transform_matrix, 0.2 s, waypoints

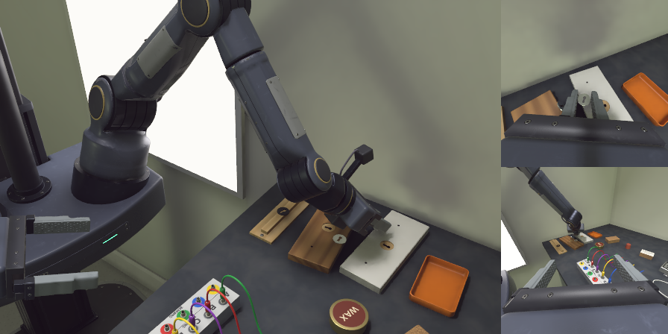R 394 -71 192, 41 88 -24, 91 -41 7, 110. L 556 422 43, 28 70 -66, 93 -38 -1, 24. Camera 900 -249 675, -58 57 -58, 70 71 -1
right matrix: 0.037 0.910 0.413 0.394 0.245 -0.409 0.879 -0.071 0.969 0.069 -0.238 0.192; gripper: 0.110
left matrix: 0.253 0.927 0.277 0.556 0.611 -0.375 0.697 0.422 0.750 -0.007 -0.661 0.043; gripper: 0.024

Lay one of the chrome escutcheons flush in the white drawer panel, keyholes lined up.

right matrix: 0.036 0.910 0.413 0.394 0.246 -0.409 0.879 -0.071 0.969 0.070 -0.238 0.192
left matrix: 0.349 0.854 0.386 0.558 0.562 -0.520 0.643 0.417 0.750 -0.007 -0.662 0.046; gripper: 0.021
